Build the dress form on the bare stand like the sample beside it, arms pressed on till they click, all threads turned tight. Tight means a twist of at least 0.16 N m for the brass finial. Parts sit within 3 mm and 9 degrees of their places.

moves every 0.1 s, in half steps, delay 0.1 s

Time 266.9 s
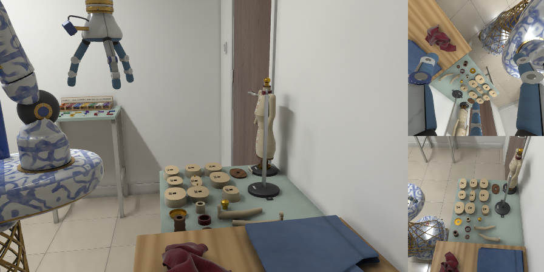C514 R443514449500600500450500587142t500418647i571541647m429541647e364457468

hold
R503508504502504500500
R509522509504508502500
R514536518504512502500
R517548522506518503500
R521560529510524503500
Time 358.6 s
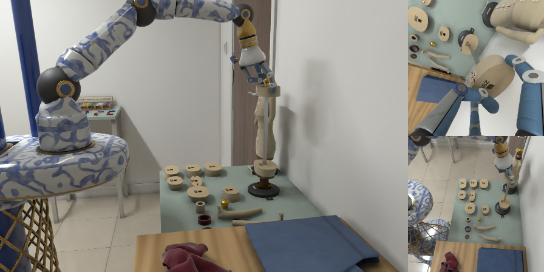C514 R549532538525597503596475514090t500527598i561531647m443528648e454467520

R500512500
R500510500
hold
hold
hold
R500520498500500498500e495502511
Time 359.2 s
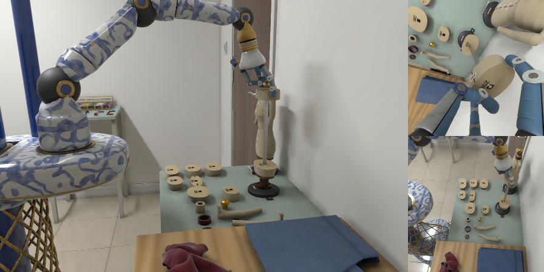C514 R549535538525597503596475514090t500527598i561531647m443528648e454468520

R498540498500500496500
R498560500499500494500
R500570500499500492500
R498578500499500492500
R498580500501500492500
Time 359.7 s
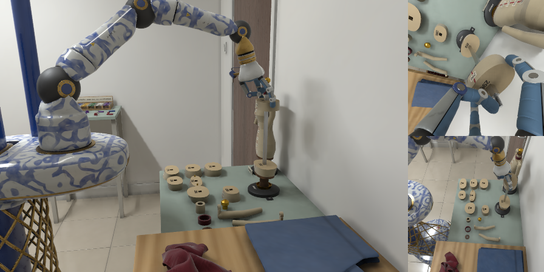C514 R549546538529596503595471514090t500527598i561531647m443528648e453469524

R498582500
R500582500
R500582500
R500582500
R500582500
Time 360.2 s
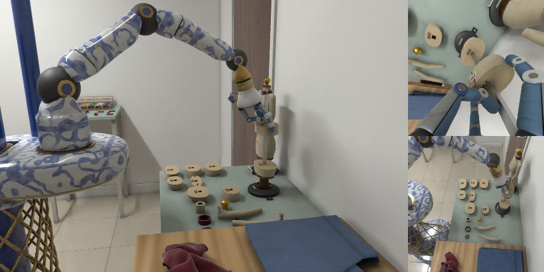C514 R549568538532595503594468514090t500527598i561531647m443528648e456475526

R500582498
R500576500
R500568500e515540512
R500554498e511532509
R500542500e510524503
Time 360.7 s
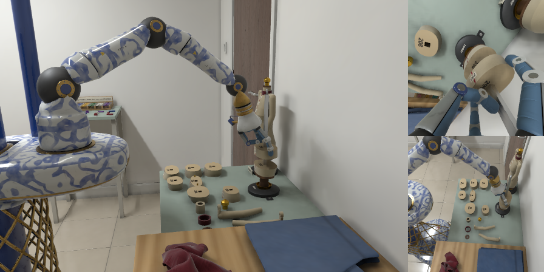C514 R549587538532595503594468514090t500527598i561531647m443528648e461485528

R498530500
R500522498
R500514500
hold
hold
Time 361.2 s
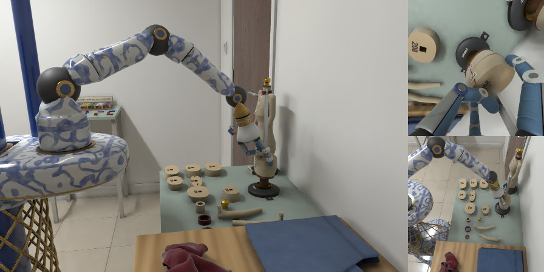C514 R549597538532595503594468514090t500527598i562531647m443528648e463490529

hold
Ri505503500m493504500
hold
Ri504502501m493504500
Ri505504500m493505499
Rt500500501i502503500m495506499
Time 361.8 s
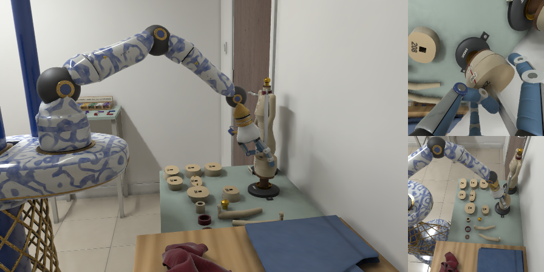C514 R549597538532595503594468514100t500527598i567534648m436532648e463490529

Ri499503499m498505499
Rt500501501
Rt500501501
Rt500501502m501501500
Rt500500501i500501500
Rt500498497
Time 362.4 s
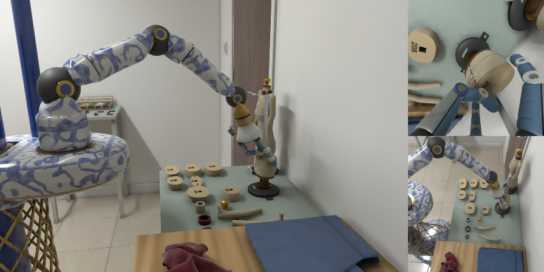C514 R549597538532595503594468514105t500528601i566537647m434538647e463490529

Rt500496501
R498498500t500498498
R484486498t500500498
R466474496
R444474493t500501500
R426482497t500501501
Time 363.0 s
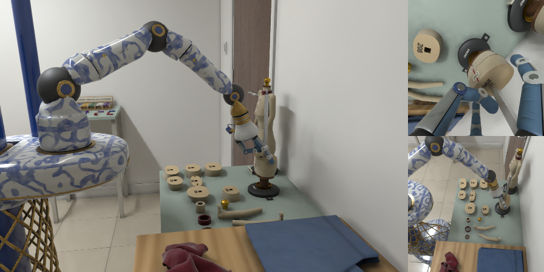C514 R546594538532595504593467514104t500526598i566538647m434538647e461485529

R413494515
R407504535498496500500t500501502
R411514553498494500500
R417520564500494500500t500501502
R423524571502494500500
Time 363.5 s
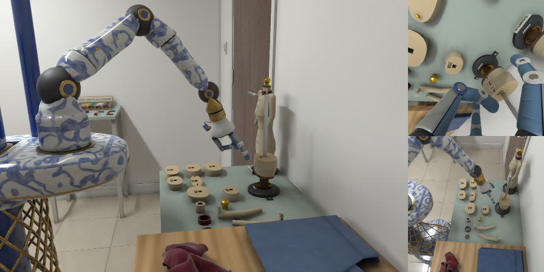C514 R524594544533594504593467517105t500527600i566538647m434538647e449474533

R425524571502494498500
R423524571500492498500t500499498
R423524571500492500500
R425524571500492500500t500499498
R425524571502494500500
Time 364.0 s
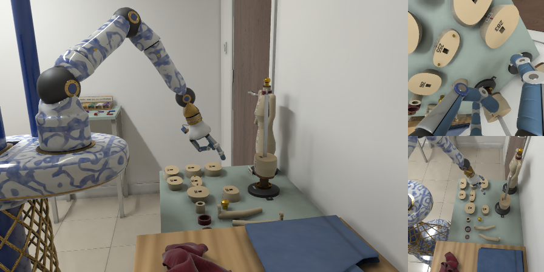C514 R504600563534594507591465522104t500527599i566538647m434538647e436475543

R425524571502494498500
R427526567500494498500
R436530559500494498500
R448536548502494500500t500501501
R470540527
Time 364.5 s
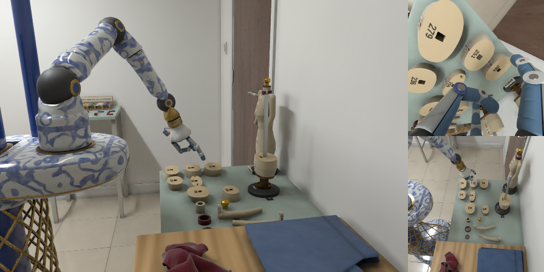C514 R485607581535593509589464527104t500527598i566538647m434538647e420482554

R491540511t500501502
R498526502
Rt500500502
Rt500500501
Rt500499498
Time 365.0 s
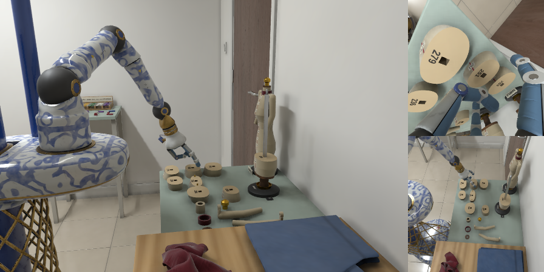C514 R481615585534593510589464528105t500528601i566538647m434538647e420488557

Rt500499497
R500500500
Ri495497500m505497500
hold
Ri495497500m505497500
Ri496498499m504498499
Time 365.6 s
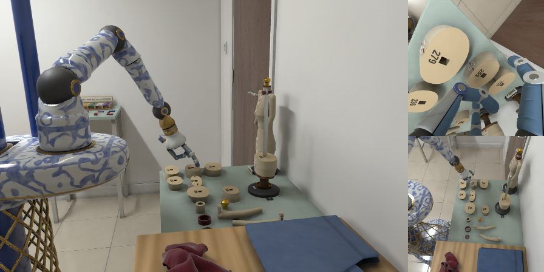C514 R481615585534593511589464528098t500527598i562536647m438536647e420488557

Rt500500501
Rt500501501i498499500
Rt500501501
Rt500501501
Rt500500502
Rt500500501
Rt500499498
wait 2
R500502500t500500499
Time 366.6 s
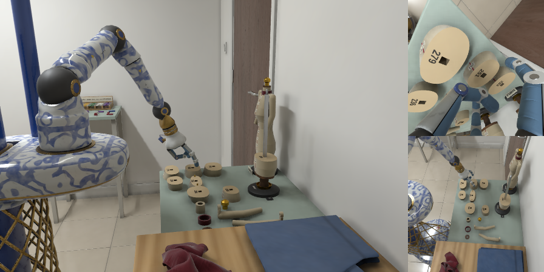C514 R481615585534593511589464528092t500527599i558534647m442534646e420488557

R502506500
R502510498
R502512498t500500501
R500512498
R500510500
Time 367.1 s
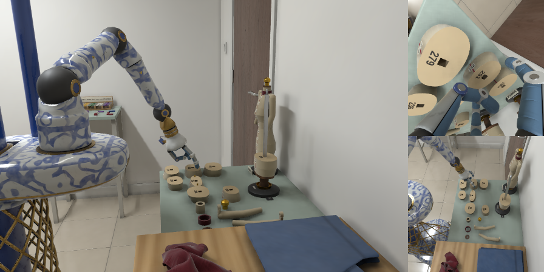C514 R481617585534593511589464528092t500527599i558534647m442534646e421489557

R500510500t500500501
R500510500t500501502
R502510500
R502510500
R500512498t500499498
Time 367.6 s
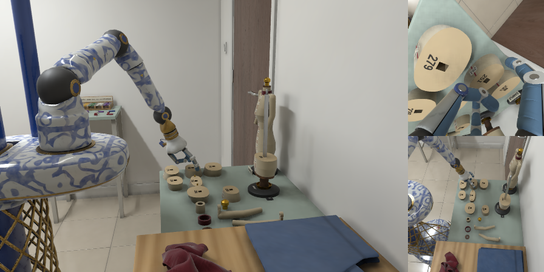C514 R481620585534593511589464528092t500528601i558534647m442534646e422491558

R500512498t500499497
R500510500
R500510500
R500510500
R500510500
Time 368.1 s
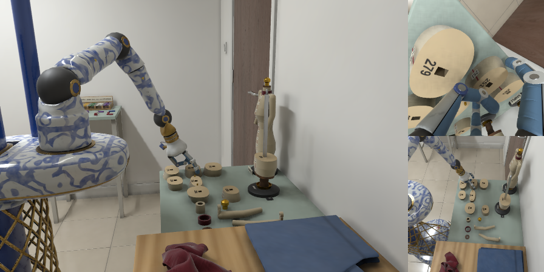C514 R481623585534593511589464528092t500527598i558534647m442534646e423494558

R500508500t500500501
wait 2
R500500500t500500502
Rt500501502
Rt500501502i484490501m517490501
hold
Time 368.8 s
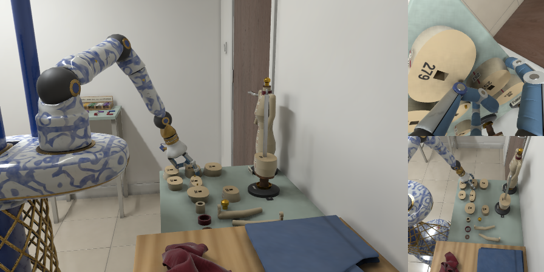C514 R481624585534593511589464528092t500527600i558534647m442534646e424495559

Rt500499498i485491500m516490500
Rt500499497i479491499m520490499
Ri479493500m520492500
Rm520494500
Ri480495500
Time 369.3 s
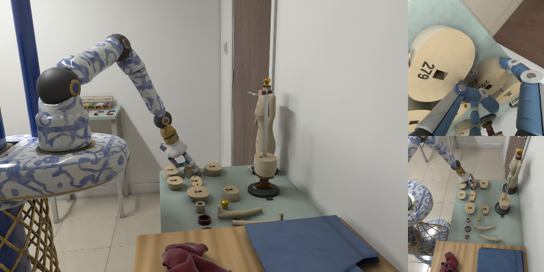C514 R482624585535593511589464528080t500527598i552526647m448526647e424495559

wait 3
R498480500
R498458498
R502438496
R511428493
R526420485
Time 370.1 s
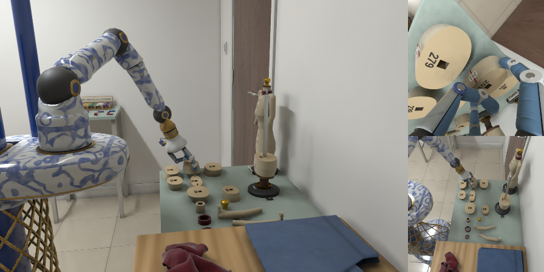C514 R481616584534593511589464528079t500527598i552525648m448525647e422489557

R539414475e496444471
R549412466
R553412464
R555414463
R555414465
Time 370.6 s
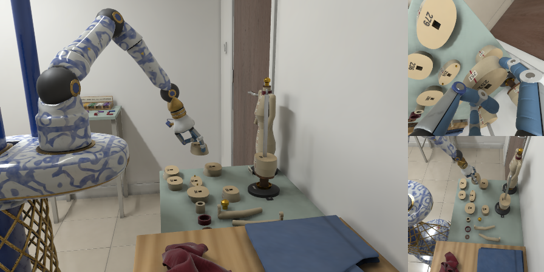C514 R492594578534593511589464528079t500527598i552525648m448525647e422473548

R555412465
R555412463
R555412463
R555412465
R555412465
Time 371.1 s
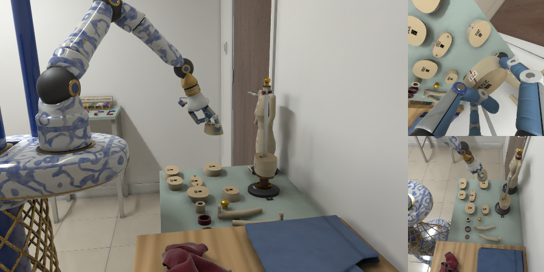C514 R505573569534593511589464528079t500527598i552525648m448525647e425462537

R555414463e509480473
R555414465
R555414467
R557412465
R557412463
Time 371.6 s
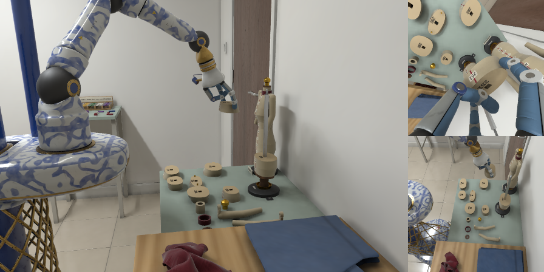C514 R521547558534593511589464528079t500527599i552525648m448525647e428456529

R555416463
R555422463
R559438461
R562460459
R562484459500498498500
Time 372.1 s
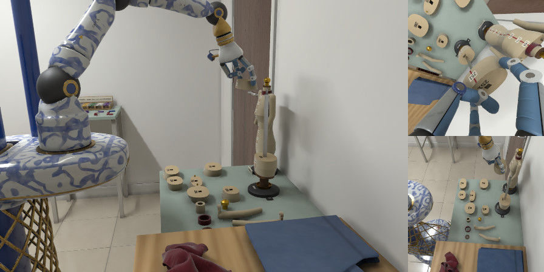C514 R536526548534594510589465528079t500527598i552525648m448524647e436456523

R559500461
R551506466
R542508473e535524496
R522504483
R507502495
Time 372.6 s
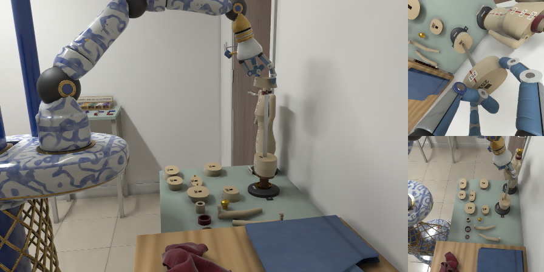C514 R550525539534593511589464529079t500527598i552525648m448525647e448462520

hold
hold
R500500500
R500504498500502496500
R498508498503502492500
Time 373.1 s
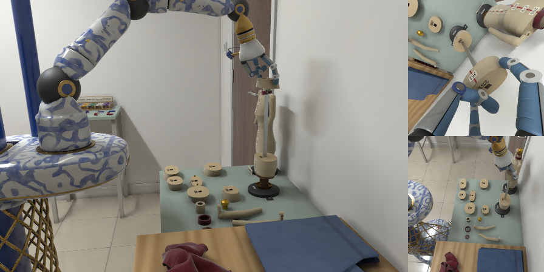C514 R551526538535593511589464529079t500527598i552525648m448525647e449462520

R498508500
R498508500500500496500
R500512500
R500510500
R500510500
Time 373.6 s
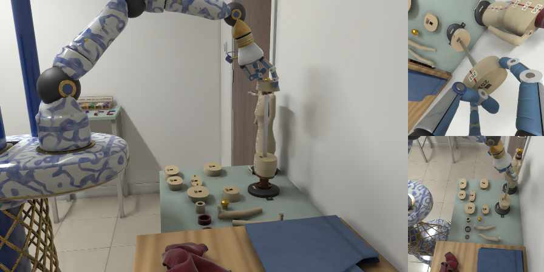C514 R551528538539592512587460528079t500527598i552525648m448524647e446461520

R500510498
R500510498
R500510500
R500510500
R500510500
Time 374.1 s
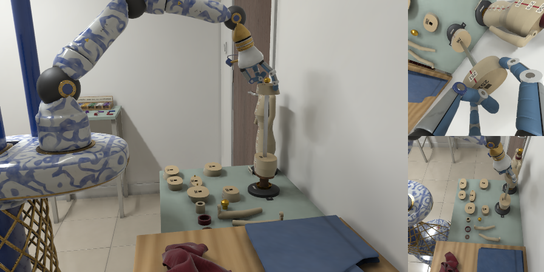C514 R551531538538592511587460528079t500527598i552525648m448524647e447461520

R500510500
R498510500
R498510500
R500508500
R500510500
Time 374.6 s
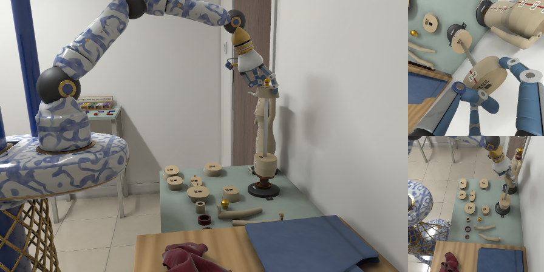C514 R551534538539592511587460528079t500527598i552525648m448524647e447462521

R500508500
R500504500
hold
hold
hold
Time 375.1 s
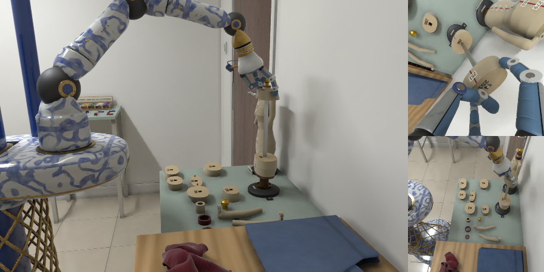C514 R551536538539592511587460528079t500527598i552525648m448524647e447462521

R500520500
R500542500502500498500
R500560500502500496500
R498570500502500496500
R498580500502500496500
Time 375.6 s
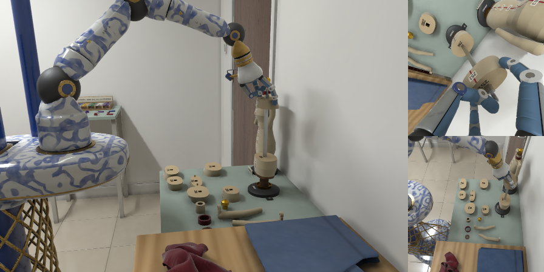C514 R551545538540591513587458527079t500527599i553524648m448524647e448463521

R500582500502500496500e517522510
R500582498500500496500
R500584500
R498584500
R500582500
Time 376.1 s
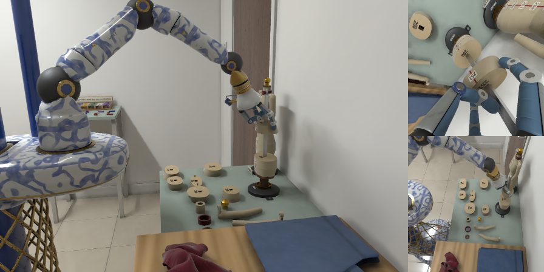C514 R551567538542590513586456527079t500527598i552524648m448524647e453469523

R500576500
R500570500
R498556500
R500542500
R500530500
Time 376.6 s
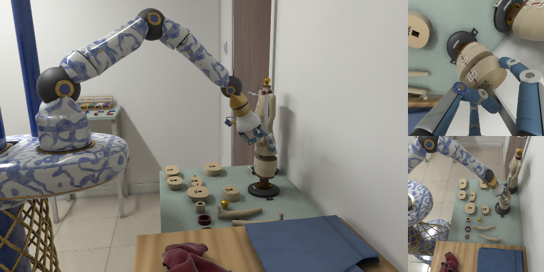C514 R551585538542590513586456527079t500527598i552524648m448524647e460478523

R500524500
R500514500
hold
hold
hold
Rt500501503i511507499m489506499
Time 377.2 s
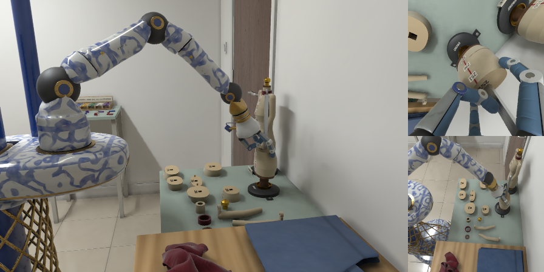C514 R551590538542590513586456527079t500527599i552524648m448524647e463481523

Ri514508498m486508498
Rt500501503i517510496m483510496
Rt500500502i508506498m492506498
Rt500499499i499501501m501501501
Rt500498497i495498502m505498502
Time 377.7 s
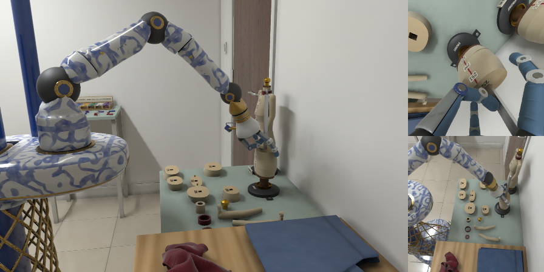C514 R551590538542590513585456527103t500528602i567534645m433534645e463480523

Rt500496500i495497502m505497502
Rt500499497i496499501m504500501
Rt500501499i497501500m503502500
Rt500502500i498502500
Rt500502502i499502499
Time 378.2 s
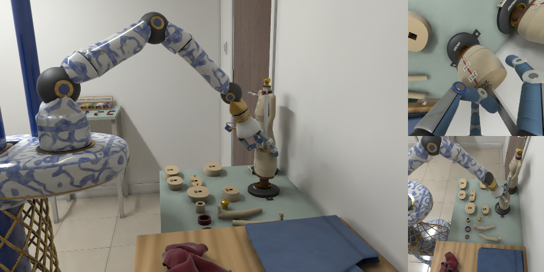C514 R551590538542590513586456527094t500526599i561532647m440533647e463481523

Rt500502503m500501500
R496498500t500501501m500501500
R483486494t500499496i500501500
R467474490t500498498
R444476483t500499497
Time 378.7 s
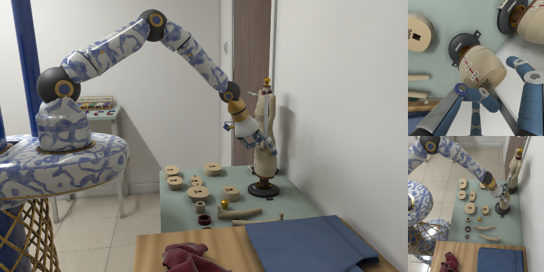C514 R549588537542590513585456527095t500527599i560534647m440534647e462479522

R424488476500502502500t500500499
R417518471499504506500
R417546469497506508500t500500501
R427570475497506510500
R436582478497508510500t500500502
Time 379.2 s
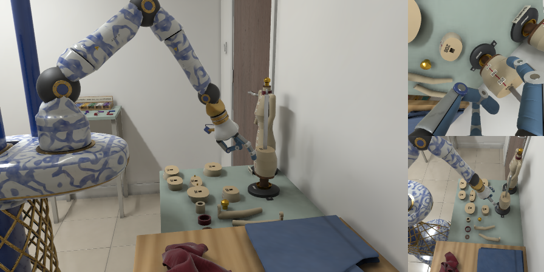C514 R531590531541591512587458525095t500527598i560535647m440534647e458468515

R450582482497508510500
R462574485499506508500t500501502
R477562491
R490550497t500501502e536538472
R500530500t500500501e520524484
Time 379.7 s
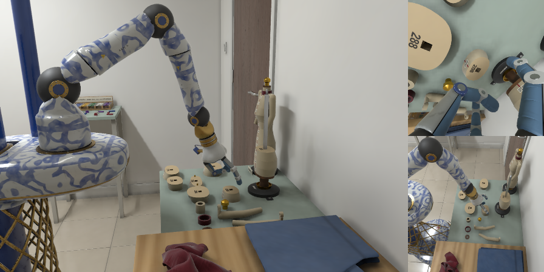C514 R518612527535593508591464521095t500528601i560535647m440534647e468477508

R500510500t500499498e507510493
Rt500499497e500500498
hold
hold
hold
R500504498
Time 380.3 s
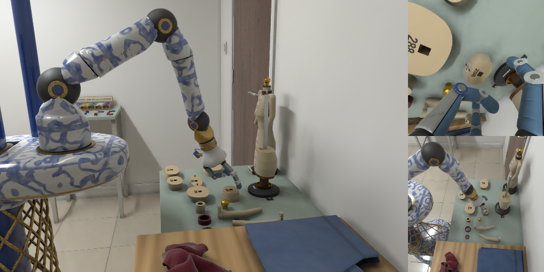C514 R518614527535593508591464521095t500527599i560535647m440534647e470480507

R500508498
R500510498t500500501
R498510500
R498510500498498500500
R500510498t500501502
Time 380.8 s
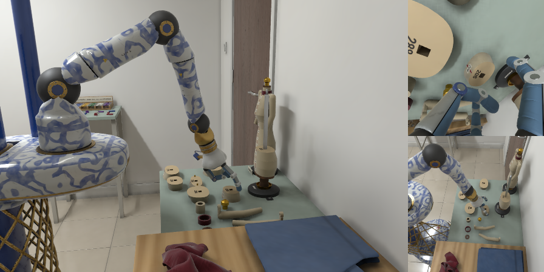C514 R518616527535593508591464521095t500527599i560535647m440534647e471482506

R500510498
R500510498
R500508500t500499498
R500508500t500499497
R498510500
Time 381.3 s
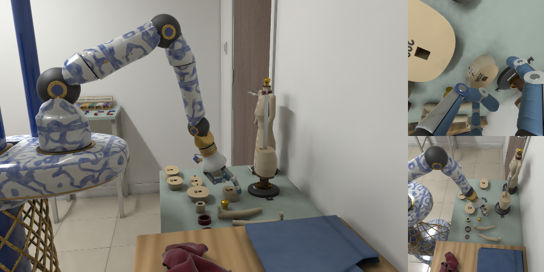C514 R518619526535593508591464522095t500528601i560535647m440534647e473484506

R498510498
R500510498
R500510500e509510489
R500510500t500500501e509512489
R500510500
